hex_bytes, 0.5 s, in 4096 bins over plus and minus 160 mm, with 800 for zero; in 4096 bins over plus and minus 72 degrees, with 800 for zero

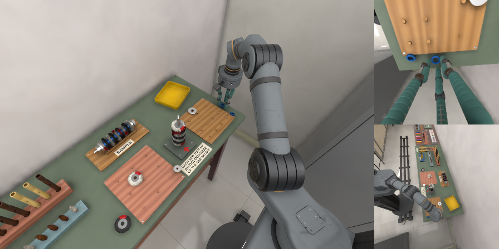R 201 709 675, 0 100 0, -100 0 4, 29. Base. Camera 726, 2 80 60, 100 -2 0

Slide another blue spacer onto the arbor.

ACAA7642D800800800CF9800800800
